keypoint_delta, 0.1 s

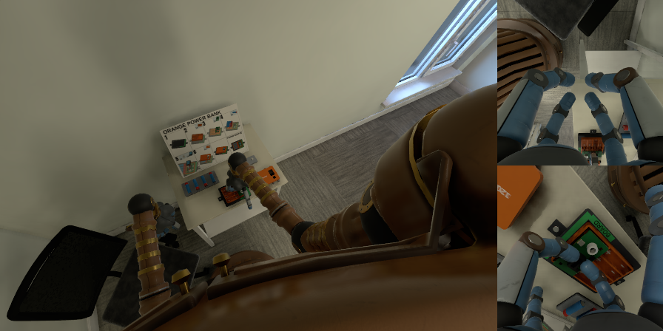R -46 1058 449, 0 100 0, -89 0 -45, 10, tips 0 -15 163, 122 0 174, 0 15 162, -121 0 174. L -367 978 231, 0 100 0, -95 0 31, 30, tips 0 25 178, 25 0 179, 0 -25 179, -24 0 179. Base. Camera 1087, 0 87 49, 100 0 0

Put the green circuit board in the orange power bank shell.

R501509500490500495508500505t500503498i500500500m500495497r500500500 L500500500496500501504500498t500500500i500500500m500500500r500500500 B500500500
